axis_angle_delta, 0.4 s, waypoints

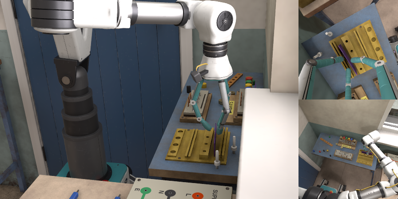R 575 -356 66, 0 0 -100, -54 84 0, 26, tips 0 -22 200, 13 7 199, -19 11 199. Base. Camera 668 -1287 569, -25 88 -41, 97 25 -7

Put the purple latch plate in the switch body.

position: 0.0 0.0 -2.4; rotation: -0.34 -0.08 0.94 1.2; gripper: 2.7; thumb: 0.0 -0.1 -0.1; index: 0.0 -0.1 0.1; middle: 0.0 0.0 0.0
